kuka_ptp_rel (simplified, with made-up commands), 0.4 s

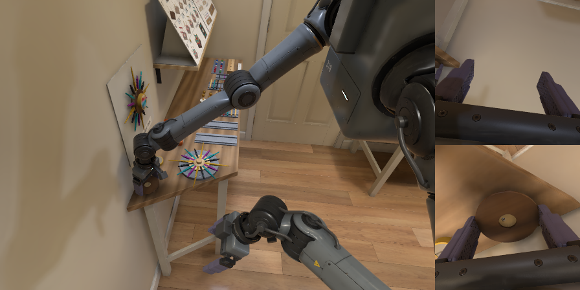R joints 43 -11 -18 22 1 -60 42, 611 -85 25, 12 -5 -99, 38 92 0, 86. L joints -18 46 -44 130 31 -63 31, 330 210 156, 56 0 -83, 0 100 0, 94. Torso joints 669. Base. Camera 305 520 794, 5 -74 -67, -100 -9 3

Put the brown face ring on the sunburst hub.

R: PTP_REL {A1 -10.14, A2 3.78, A3 -1.14, A4 21.47, A5 0.68, A6 -10.74, A7 -1.30}
R: GRIP(76.3)
L: PTP_REL {A1 0.00, A2 -0.01, A3 -0.03, A4 0.01, A5 0.05, A6 -0.01, A7 -0.03}
